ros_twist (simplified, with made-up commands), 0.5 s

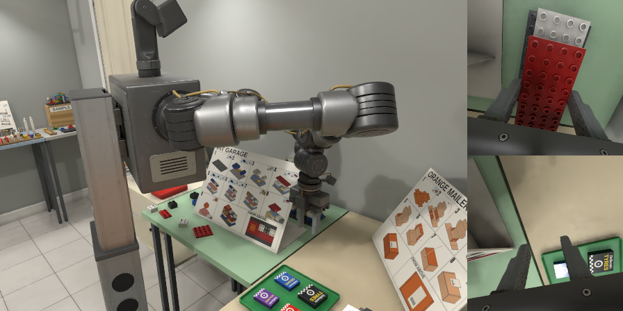R 414 -261 121, 0 0 -100, 28 -96 0, 42. L 578 -39 75, -1 0 -100, 96 28 -1, 63. Base. Camera -149 -932 652, 41 85 -33, 89 -45 -4

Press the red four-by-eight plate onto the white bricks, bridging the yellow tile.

right_twist: {linear: {x: 0.000, y: 0.000, z: 0.000}, angular: {x: 0.00, y: 0.00, z: 0.00}}
right_gripper: {position: 0.042}
left_twist: {linear: {x: 0.002, y: -0.006, z: -0.003}, angular: {x: 0.00, y: 0.00, z: 0.00}}
left_gripper: {position: 0.053}
cmd_vel: {linear: {x: 0.000, y: 0.000}, angular: {z: 0.000}}
